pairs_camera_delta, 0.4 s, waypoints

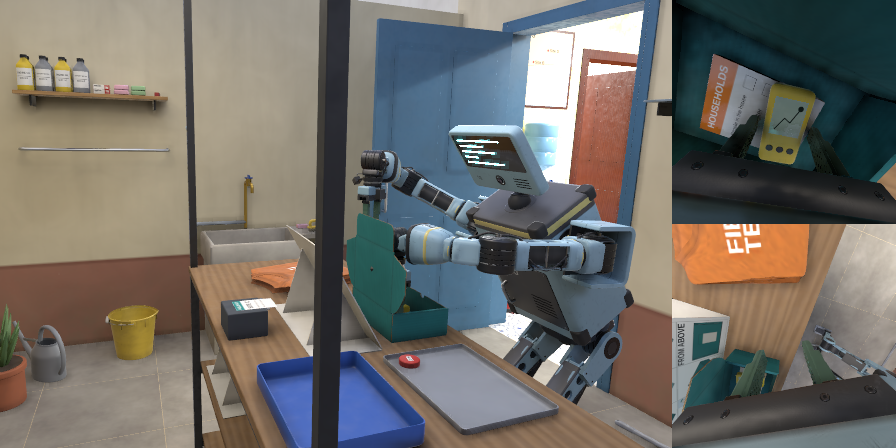R 124 -14 1785, -2 98 17, 62 -12 78, 50. L 171 251 1553, -3 98 18, -52 -17 84, 69. Base. Camera 560, 3 -98 -18

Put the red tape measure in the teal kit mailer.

R: position x=+0 y=+0 z=+0 | L: position x=+1 y=-22 z=-4 grip=+1 | base forward=+0 left=+0 turn_left=+0.0
